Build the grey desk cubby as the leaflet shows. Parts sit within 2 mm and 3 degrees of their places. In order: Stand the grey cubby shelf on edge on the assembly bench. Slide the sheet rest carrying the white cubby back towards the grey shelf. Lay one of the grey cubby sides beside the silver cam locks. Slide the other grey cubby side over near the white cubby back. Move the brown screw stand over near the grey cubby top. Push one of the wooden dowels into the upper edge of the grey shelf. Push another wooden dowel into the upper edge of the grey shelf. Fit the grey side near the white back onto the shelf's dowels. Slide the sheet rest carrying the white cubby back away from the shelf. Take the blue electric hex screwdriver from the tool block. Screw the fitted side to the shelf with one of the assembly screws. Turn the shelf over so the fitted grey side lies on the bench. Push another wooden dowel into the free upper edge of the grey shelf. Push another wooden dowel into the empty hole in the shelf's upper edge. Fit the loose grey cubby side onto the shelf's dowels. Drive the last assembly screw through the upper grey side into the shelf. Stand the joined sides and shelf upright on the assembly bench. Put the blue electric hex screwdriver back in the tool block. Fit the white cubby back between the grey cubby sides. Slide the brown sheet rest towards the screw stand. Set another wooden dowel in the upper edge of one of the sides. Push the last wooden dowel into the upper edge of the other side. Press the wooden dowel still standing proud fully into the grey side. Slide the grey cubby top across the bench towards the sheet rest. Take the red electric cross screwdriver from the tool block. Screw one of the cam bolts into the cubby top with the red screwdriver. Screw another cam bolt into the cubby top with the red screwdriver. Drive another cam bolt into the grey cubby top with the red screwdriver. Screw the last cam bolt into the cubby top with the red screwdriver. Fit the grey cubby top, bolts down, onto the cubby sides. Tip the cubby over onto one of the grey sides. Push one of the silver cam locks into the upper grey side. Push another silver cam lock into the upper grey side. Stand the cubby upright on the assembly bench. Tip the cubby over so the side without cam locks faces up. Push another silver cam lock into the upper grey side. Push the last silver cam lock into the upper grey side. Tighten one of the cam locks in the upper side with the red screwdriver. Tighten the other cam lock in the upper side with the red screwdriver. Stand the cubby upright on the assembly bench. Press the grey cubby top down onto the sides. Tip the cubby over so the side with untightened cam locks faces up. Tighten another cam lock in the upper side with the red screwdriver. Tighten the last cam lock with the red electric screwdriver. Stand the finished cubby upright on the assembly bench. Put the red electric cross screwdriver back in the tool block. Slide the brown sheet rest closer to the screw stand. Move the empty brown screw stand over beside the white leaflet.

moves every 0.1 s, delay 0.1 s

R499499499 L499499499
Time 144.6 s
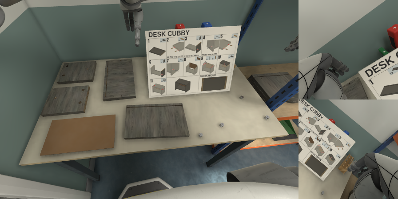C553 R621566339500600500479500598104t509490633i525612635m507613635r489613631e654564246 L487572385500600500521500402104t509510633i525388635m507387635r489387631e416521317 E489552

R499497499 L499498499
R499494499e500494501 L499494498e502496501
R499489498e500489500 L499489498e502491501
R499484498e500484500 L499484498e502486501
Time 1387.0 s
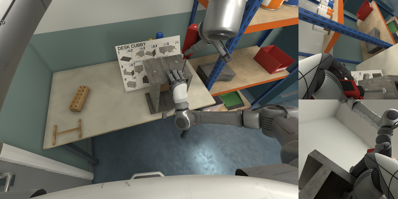C556 R524621367474500597500400500011t516532634i525559636m508559635r489560631e611609300 L541587367458584534434497425035t514476633i522423636m505425634r488426631e467505320 E495556

Rt508556464 Lt508444471r500507498
Rt508556464 Lt508445471i504537485
Rt508556464 L498509500t508445471r501507498
Rt508556464 Lt508445471
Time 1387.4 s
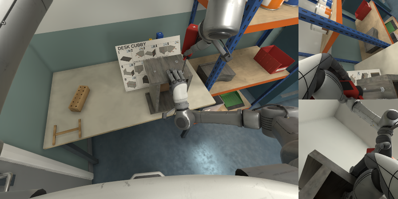C556 R524621367474500597500400500011t516532634i525559636m508559635r489560631e612609300 L541588367458585532434495425036t514475633i519422636m505425634r488427631e467506320 E495556

Rt508556464 L497510499t508445471
Rt509556465 Lt508445471
Rt509556465 L497510500t508445471
Rt509556465 Lt508445471
Rt509556465r500489494 Lt508445471
Rt509556465 Lt508445471
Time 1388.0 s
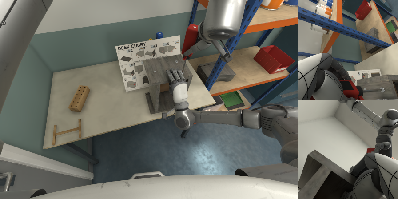C556 R524621368474500597500400500011t515532634i525559636m508559635r489560631e612609300 L541588367458585533434496425036t514475633i520422636m505425634r489427631e467506320 E495556

Rt509556465 Lt508445471
Rt509556465 Lt508445471
Rt509556465r500490495 Lt508445471
Rt509556465 L497506500t508445471
Rt509556465 L497501500t508445471
Rt509556465 L497497503t508445471
Rt509556465 L496493507t508445471
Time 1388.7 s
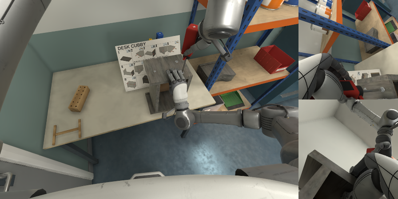C556 R524620367474500597500400500011t516532634i525559636m508559635r490560631e611609299 L541587366458585532433495426036t514475633i521422636m505424634r489427631e467505319 E495556

Rt509556465 L494489517500502500500t508445471
Rt509556465 L492486527501502500500t508445471m500517494
Rt509556465 L491490532t508445471
Rt509556465 L490496533t508445471
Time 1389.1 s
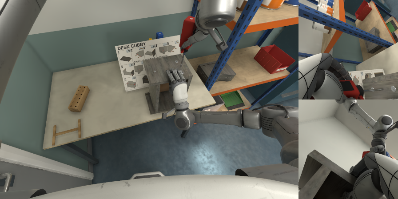C556 R524620367474500597500400500011t516532634i525559636m508559635r490560631e611609299 L538584375458585533432495427036t514475633i522423636m506424635r489426631e464506320 E495556

Rt509556465 L492501528t508445471
Rt509556465 L493502522t508445471
Rt509556465 L495501512t508445471
Rt509556465 L497499504t508445471
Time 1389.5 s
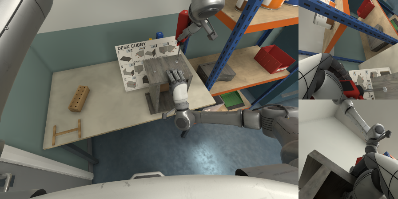C556 R524620366474500597500400500011t516532634i525559636m508559635r490560631e612609298 L536585386458585533432495427036t514475633i522423636m506424635r489426631e462510322 E495556

Rt509556465 Lt509445471
Rt509556465 Lt509445471
Rt509556465 Lt509445471
Rt509556465 Lt509445471
Rt509556465 L499499497t509445471
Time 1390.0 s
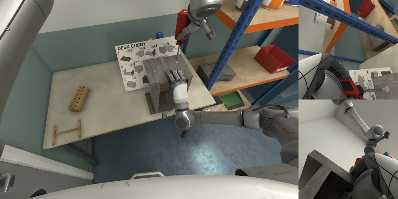C556 R524620367474500597500400500011t516532634i525559636m508559635r490560631e612609299 L535585387459585534432495427036t514475633i522423636m506424635r489426631e462511323 E495556

Rt509556465 L500501494502499501500t509445471
Rt509556465 L501502492503499502500t509445471
Rt509556465 L501501493502499502500t509445471
Rt509556465 L500500496t509445471
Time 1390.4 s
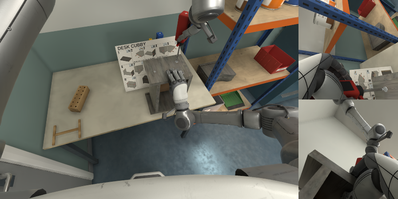C556 R524620366474500597500400500011t516532634i525559636m508559635r490560631e612609299 L536586385457583535432496427036t514475633i522423636m506424635r489426631e463510322 E495556

Rt509556465 L499500498t509445471
Rt509556465 Lt509445471
Rt509556465 L499500499t509445471
Rt509556465 L499500499t509445471
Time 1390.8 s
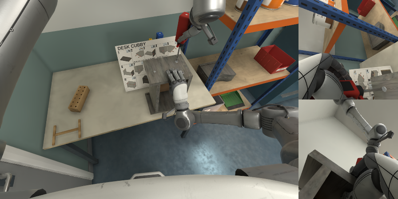C556 R524620367474500597500400500011t516532634i525559636m508559635r490560631e612609299 L536586385456583535433496426036t514475633i522423636m506424635r489426631e464511322 E495556

Rt509556465 L499500498t509445471
Rt509556465 L499500498t510445471
Rt509556465 Lt510445471
Rt509556465 L498500499t510445470
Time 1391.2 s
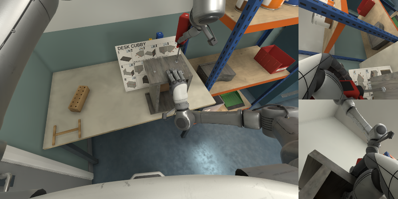C556 R524620367474500597500400500011t516532634i525559636m508559635r490560631e612609299 L536587385456583535433495426036t514475633i522423636m506424635r489426631e464511322 E495556

Rt509556465 Lt510445470
Rt509556465 L499499498t510445470
Rt509556465 L499499498t510445470
Rt509556465 Lt510445470
Rt509556465 Lt510445470
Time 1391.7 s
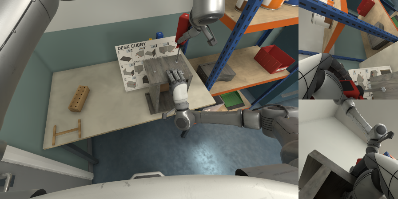C556 R524620367474500597500400500011t516532634i525559636m508559635r490560631e612609299 L536587385456583535433495426036t514475633i522423636m506424635r489426631e464511322 E495556

Rt509556465 Lt510445470r500509498
Rt509556465 L499500499t510445470
Rt509556465 L499503499t510445470
Rt509556465 L499505498t510445470
Rt509556465 L498507498t510444470
Rt509556465 L498509499t510444470
Rt509556465 Lt511444471
